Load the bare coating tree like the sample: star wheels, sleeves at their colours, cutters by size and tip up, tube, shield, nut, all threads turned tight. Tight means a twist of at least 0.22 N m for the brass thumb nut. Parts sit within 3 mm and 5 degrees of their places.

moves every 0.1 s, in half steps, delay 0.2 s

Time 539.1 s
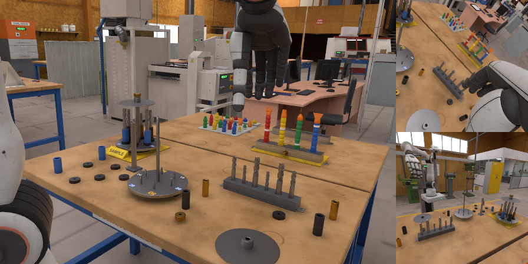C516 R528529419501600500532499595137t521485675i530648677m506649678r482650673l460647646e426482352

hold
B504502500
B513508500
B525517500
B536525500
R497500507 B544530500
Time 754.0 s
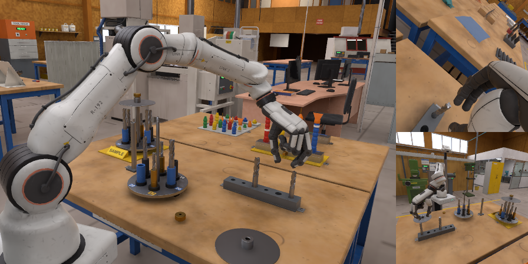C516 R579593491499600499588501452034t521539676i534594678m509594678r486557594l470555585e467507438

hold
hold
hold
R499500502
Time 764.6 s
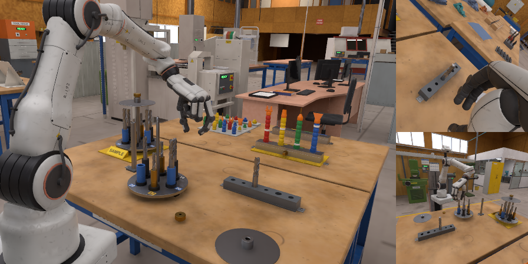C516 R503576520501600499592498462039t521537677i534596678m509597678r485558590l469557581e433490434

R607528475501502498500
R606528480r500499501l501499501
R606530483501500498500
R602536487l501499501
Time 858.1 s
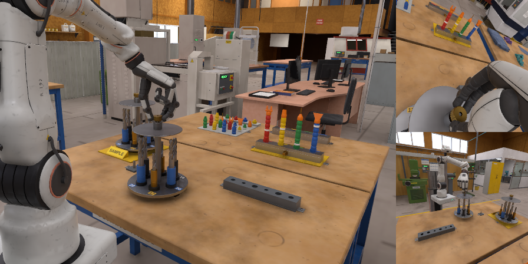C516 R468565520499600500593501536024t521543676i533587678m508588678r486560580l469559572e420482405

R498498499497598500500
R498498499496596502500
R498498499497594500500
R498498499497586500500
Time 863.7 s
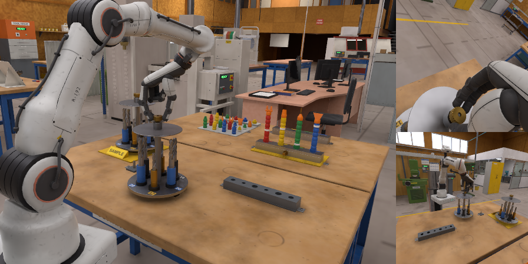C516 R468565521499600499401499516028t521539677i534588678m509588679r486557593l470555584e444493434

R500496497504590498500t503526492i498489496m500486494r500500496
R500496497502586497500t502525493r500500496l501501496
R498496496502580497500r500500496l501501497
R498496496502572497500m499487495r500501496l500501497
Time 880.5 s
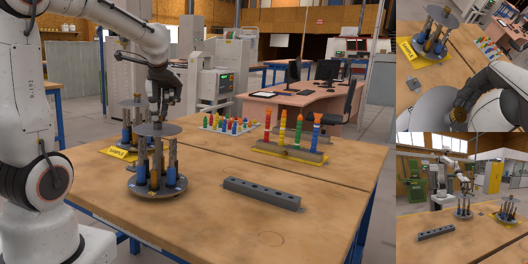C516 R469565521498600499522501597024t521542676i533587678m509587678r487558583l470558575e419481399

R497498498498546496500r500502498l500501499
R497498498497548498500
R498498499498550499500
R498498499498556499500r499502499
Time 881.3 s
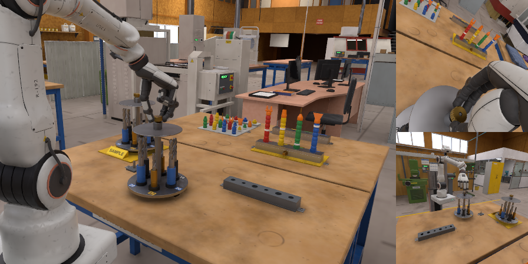C516 R468566520499600500586501551024t521542676i533587678m509588678r485561579l469560572e419481398

R497498500497600498500
R497498500497600500500
R500498500497600500500
R500498500497596500500
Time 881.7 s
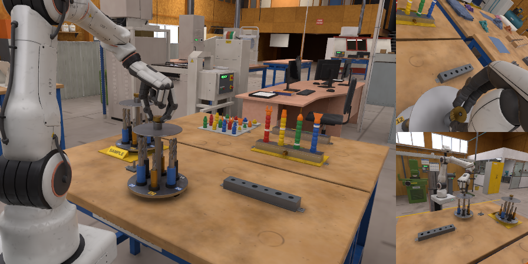C516 R468566520500600501598500480024t521542676i533588678m509588678r485561579l469560572e421483416

R500498500497592500500
R500498500496588502500
R500498500498574503500
R500498500499542502500
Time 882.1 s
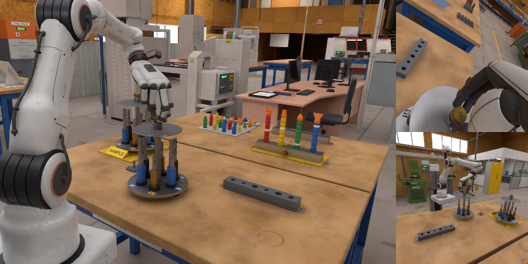C516 R468566520501600500561500421024t521542676i533588678m509588678r485561579l469560572e425491439

R498498499
hold
R498498499502500501500
hold
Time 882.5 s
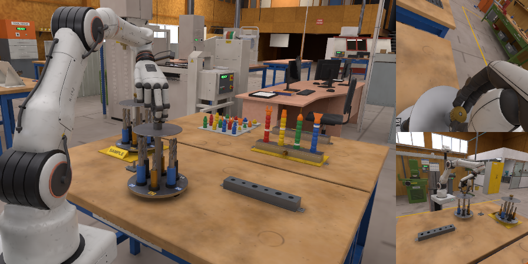C516 R468566520500600499538499407024t521542676i533588678m509588678r485561579l469560572e429497448

hold
R498496499500496500500t501514496i499492497m499492496
R500496500500492500500t500503499i500498499m500498499
R498496499500490500500t500499500i500501500m500501500
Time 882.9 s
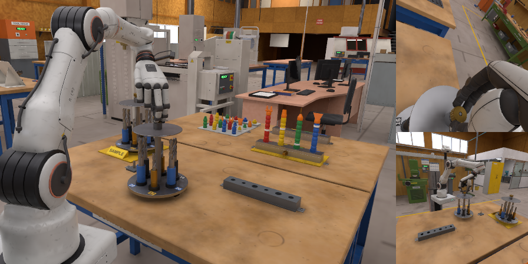C516 R468566520500600500537500407024t521542676i533588678m509588678r485561579l469560572e429497448

R498496499500484500500t500498500i500501500m500501500
R501496498502458501500t500498500i499501500m500502500
R501498498502428501500t500497500i499502500m500502500
R500496497500412500500t500495500i500507500m500507500r500499502l500499502
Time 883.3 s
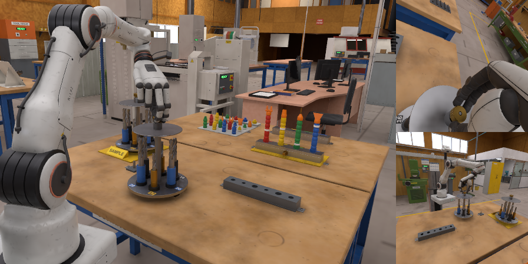C516 R468566520500600499549499413029t522541676i534590678m509590678r485561579l469560572e428496447

R497496498500408500500i500506500m500507499r501495505l501497507
R500496497502402501500t500499501m500505500r500497508l501498505
R500496497503402500500m500501500r500499505l502497505
R501496496503400500500m500499500r500500503l501498504
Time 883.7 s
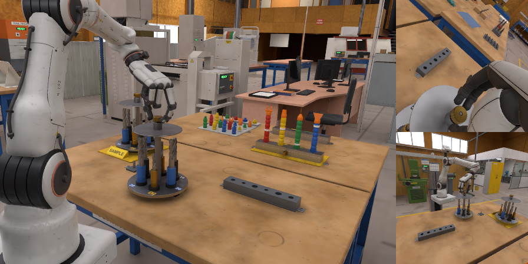C516 R468566521499600498592500461040t521536676i533596678m509597678r486557583l469557577e423487431

R499498494504402501500r500500503l501498504
R501498496503402502500r500500503
R500496497504414501500r500500503l501500502
R500496497504428501500r500500503l500501502
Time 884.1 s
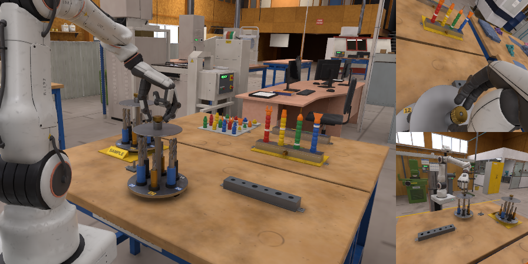C516 R468566521499600498597501525039t521537677i533597678m509597678r486557588l470555581e421482408

R501496496503440500500r500500503
R504496498503446500500r500500503
R502498497503450502500
R502498497503452502500
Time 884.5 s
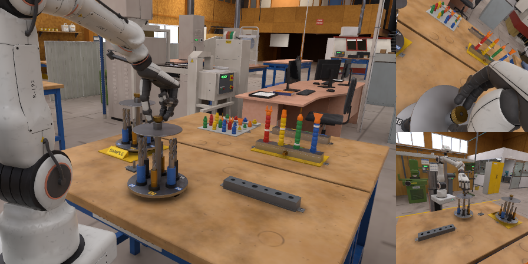C516 R468565520500600498564502577039t521537677i533597678m509597678r486557593l469556584e418481397

R504498498502454501500
R503498500502454501500
R501500498502452501500
R501498498502450501500
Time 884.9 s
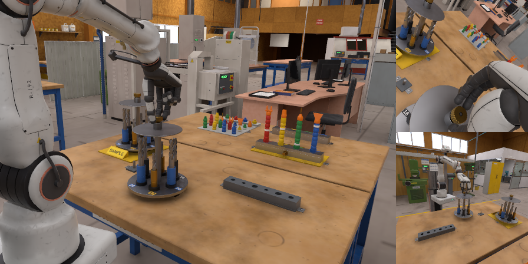C516 R468565520500600499532501595039t521537677i533597678m509597678r486557594l470556584e418481396

R501498498502450504500
R501500498502446504500
R501500498500442503500
R501500498500436503500
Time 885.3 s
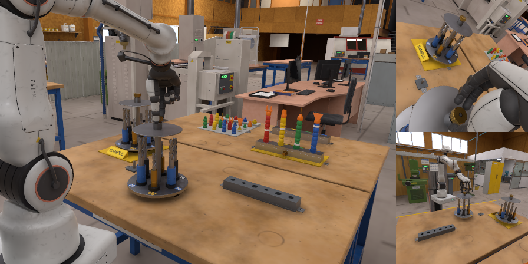C516 R468565520500600499495501600039t521537677i533597678m509597678r486557594l470556584e420481401

R501500498500426503500
R501500498500420503500
R501500498498412503500
R501500498498416503500
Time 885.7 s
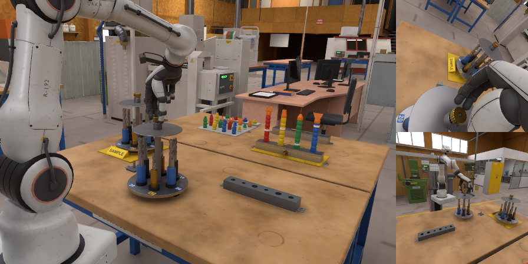C516 R468565520501600501446500584039t521537677i533597678m509597678r486557594l470556584e428483411

R503500500498450503500
R501500498
R498498496498498503500
hold
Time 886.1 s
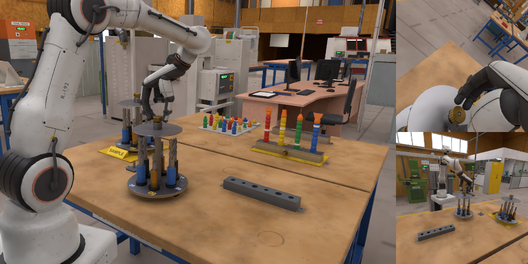C516 R469565521500600501414500551039t521537677i533597678m509597678r486557594l470556584e438488425

hold
R500500497500504500500t500504500i501496500m500497500
R500500497500506500500t500506500i501495500m500495500
R500498497500508500500t500506500i500495500m500495500
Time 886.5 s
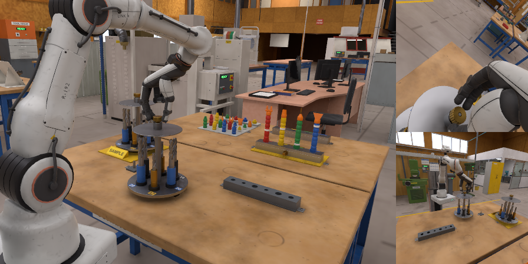C516 R468565521499600500414500551039t521537677i533597678m509597678r486557594l470556584e439488426

R500498497500508500500t500500499i500494500m500495500
R498498499500508500500t500499499i500495500m500495500
R498498499500512500500i500494500m500495500
R500498497500538497500i499500500m500495500
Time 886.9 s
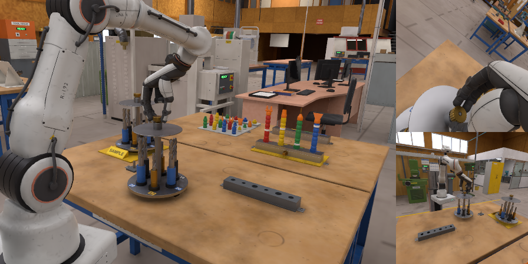C516 R469566520499600500417500556029t521540677i534590678m509590678r486557594l470556584e438487425

R500498497500568497500t501505499i499497499m500498499r500500499
R501498496501578498500t502517496i498491497m500493497r500501496l501500497
R500498497501576498500t503528492i498485495m499488494r500500496l501501496
R498498496502572497500t503531490i498484494m499485493r500500496
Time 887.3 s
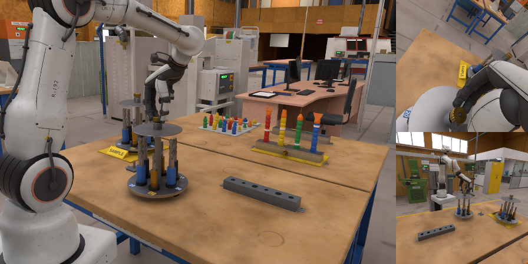C516 R468566521499600498436501577028t521539676i533588678m509588679r486557594l470556584e433484417

R498498496502564497500t503531490i497483494m499485493r500500496l501501496
R500496497502554497500r500500496
R500496497501546496500t504530490r500501496l500501497
R500496497501540496500r499501496l500501497
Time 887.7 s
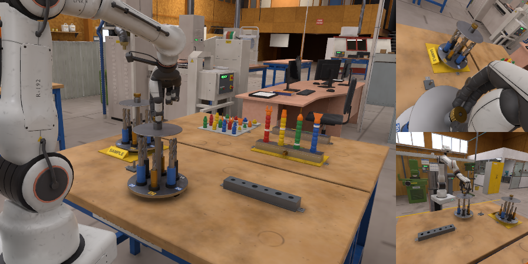C516 R469566520498600499484501599024t520542676i534586678m508587678r486557589l470557580e423482405

R498496499500540497500
R500496497501540498500r500501496l500501497
R500496497501538498500
R498496499500540497500r500501497l500501497
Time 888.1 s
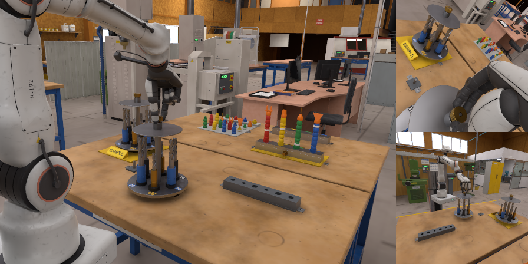C516 R468566521499600499521501598024t521542676i533587678m508587677r486558583l470558575e419481399

R498496499500540497500m500484493r499502498
R498496499500540497500
R498496499500540497500
R498496499498540499500
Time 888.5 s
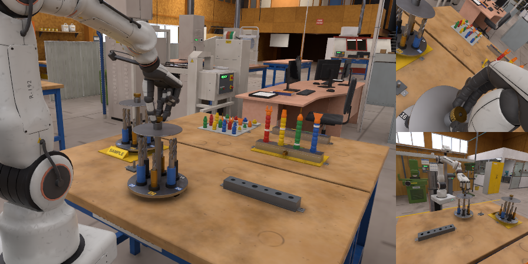C516 R468566520499600500548500587024t520542676i533587678m509587678r486560580l469559572e418481395

R500498497498540499500
R498498499498540499500
R498496499498540499500
R498498499498540499500
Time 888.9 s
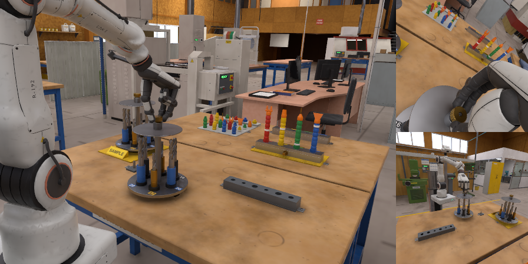C516 R468566520499600500570501572024t520542676i534587678m509587678r486560580l469559572e418481396

R498498499498540499500
R498498499498540499500
R498498499498540499500
R498498499498540499500
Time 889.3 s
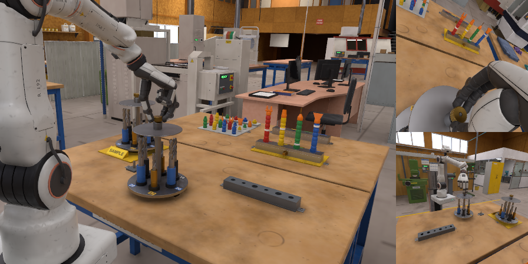C516 R468566520499600500590501545024t520542676i534587678m509587678r486560580l469559572e419481400

R498498499498540499500
R498498499497540500500t506530490r500501499
R498498499497540500500
R498498499498540499500
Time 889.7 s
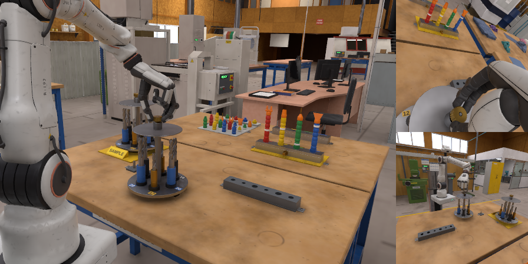C516 R468566520500600501598500520024t520542676i534587678m509587678r486560580l469559572e421482408

R498498499498540499500
R498498499497538500500
R498498499499538502500
R498498499500540500500
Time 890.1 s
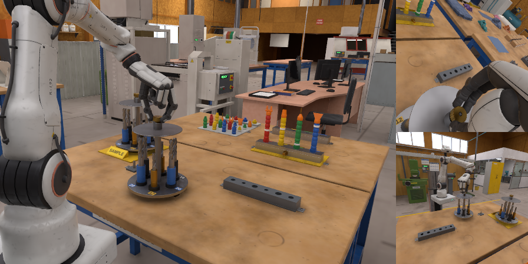C516 R468566520500600500599500486024t521542676i534587678m509587678r486561579l469559572e421483417

R500498500498540499500
R499498502497540500500
R500498500499540502500
R500498500500540500500
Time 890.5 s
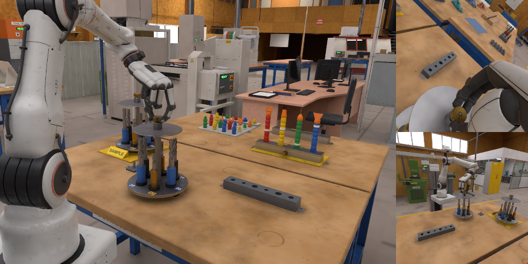C516 R468566520500600500591500458024t521542676i534587678m509587678r486561579l469559572e422486426

R500498500498540499500
R500498500499540502500
R500498500499540502500
R498498499499540502500
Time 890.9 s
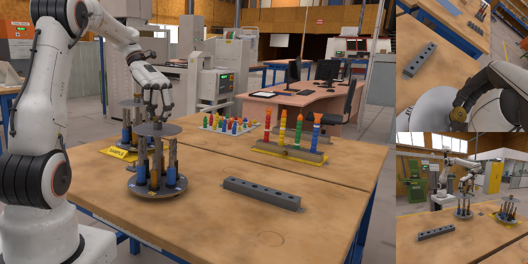C516 R468566520500600500576500435024t521542676i534587678m509587678r486561579l469559572e424490436

R498498499500540500500
R497498498500540500500t510529491i497484495m498481492
R497498498499538502500
R500498497500494500500t514530491
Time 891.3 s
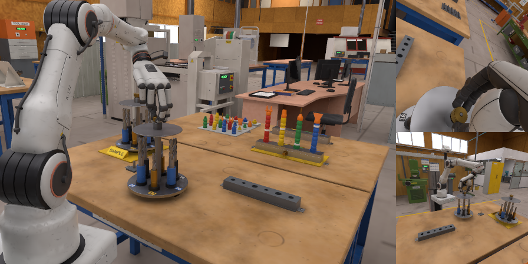C516 R469566521501600500551500414024t515543675i534586678m510589678r486561579l469559572e427494444

hold
hold
hold
hold
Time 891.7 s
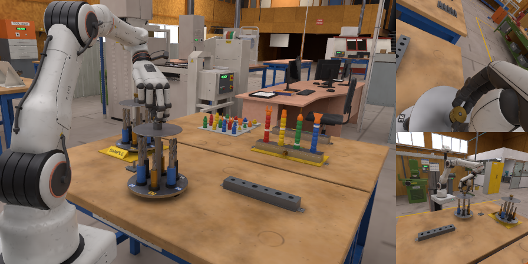C516 R468566520501600500551499414023t517543676i535587678m508587678r486561579l469559572e427495445

R503498500500510500500t513530490i496482494m500484493
R503498500500518500500
R503498500502520501500
R503498500502518501500
